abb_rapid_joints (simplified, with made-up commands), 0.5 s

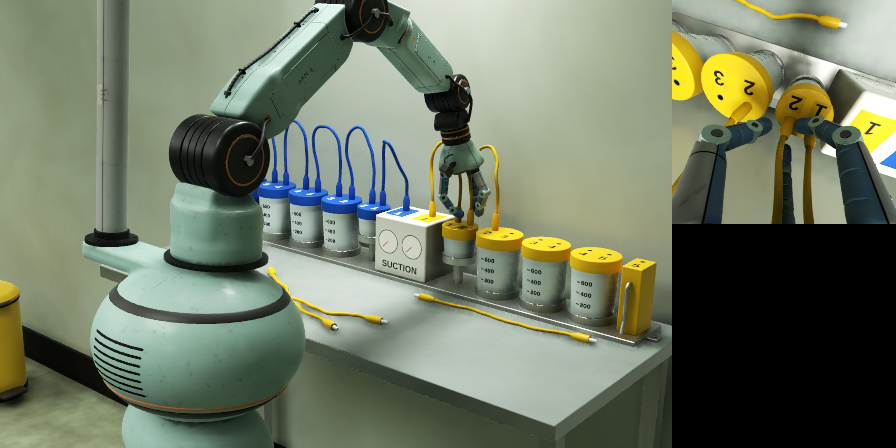R joints 0 46 75 -13 45 -67, 650 -40 174, 17 -16 -97, 26 96 -11, 30, tips 0 -24 145, 19 12 146, -20 12 146. Torso joints 315. Base. Camera -973 -1092 676, 72 64 -27, 66 -75 0
MoveAbsJ [0.0,46.1,75.1,-12.9,44.8,-67.2], v10, fine, tool0;
g_MoveTo 30.4;
Set_thumb [0.0,-23.9,145.4];
Set_index [19.4,11.5,145.7];
Set_middle [-19.9,11.7,145.6];
Set_torso [314.8];
Set_base [0.0,0.0,0.0];

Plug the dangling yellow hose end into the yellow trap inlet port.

MoveAbsJ [-1.5,40.9,70.1,-13.8,57.9,-54.0], v200, fine, tool0;
g_MoveTo 51.3;
Set_thumb [0.0,-33.2,146.9];
Set_index [29.4,16.5,146.7];
Set_middle [-29.5,16.8,146.4];
